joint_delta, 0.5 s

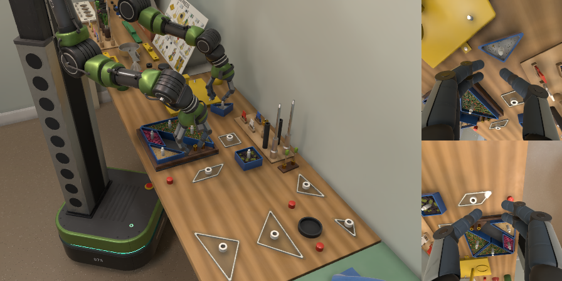R joints 21 4 93 32 -76 122, 518 -335 971, -3 -2 -100, -82 -58 3, 32, tips 0 -25 146, 12 24 147, -12 24 146. L joints -19 7 79 -9 -53 -161, 524 78 896, -12 -1 -99, 99 -6 -12, 26, tips 0 22 146, 12 -21 147, -12 -21 147. Torso joints 818. Base. Camera 769 -1292 1774, -16 77 -62, 98 20 0

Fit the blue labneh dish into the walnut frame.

R500500501500500500499t500500500i500500500m500500501 L520520444478537517500t500500500i500500500m500501500 B500500500
